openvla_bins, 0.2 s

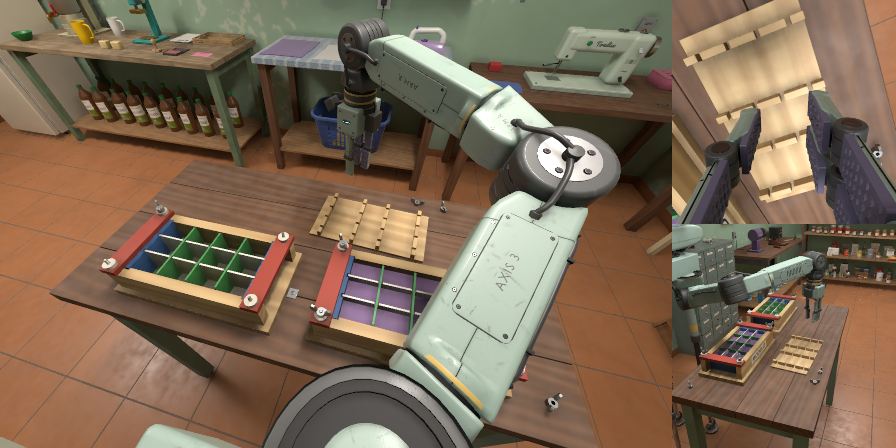R 47 -147 644, 0 68 74, 62 -57 53, 33. Base. Camera 548, 0 -68 -74

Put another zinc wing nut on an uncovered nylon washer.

166 124 133 128 121 120 69 128 128 128
